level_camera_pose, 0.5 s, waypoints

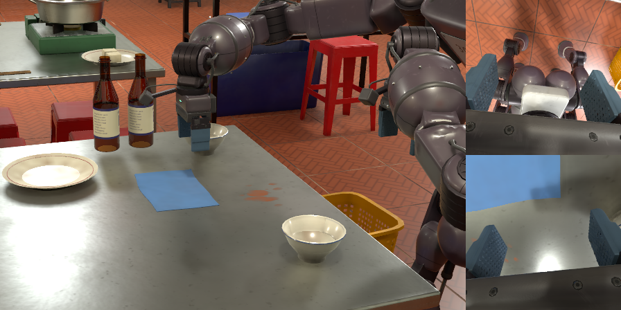R -67 569 1591, 3 100 -3, -32 4 95, 94. L 332 472 1353, 0 100 0, -38 0 93, 94. Camera 1273, 1 36 93, 100 -3 0
R483642648503600497468504595094 L583618588500600500462500593094

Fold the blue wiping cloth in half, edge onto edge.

R479643645500600501467499594094
